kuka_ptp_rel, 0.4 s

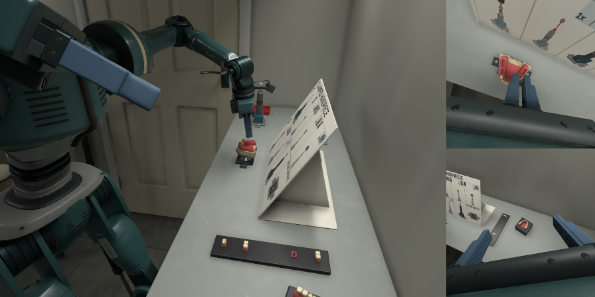R joints 76 55 -29 134 -100 89 25, 412 -164 420, 71 43 -56, 62 -75 21, 110. L joints 32 98 -46 121 -98 69 49, 343 440 113, 14 5 -99, 36 -93 0, 7. Torso joints 442. Base. Camera 603 -406 504, -34 82 -45, 93 38 -1

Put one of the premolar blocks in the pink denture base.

R: PTP_REL {A1 -0.07, A2 0.10, A3 0.08, A4 0.02, A5 0.06, A6 -0.06, A7 -0.04}
L: PTP_REL {A1 -2.06, A2 3.19, A3 -5.12, A4 -3.04, A5 0.51, A6 -8.12, A7 -2.41}
L: GRIP(0.0)
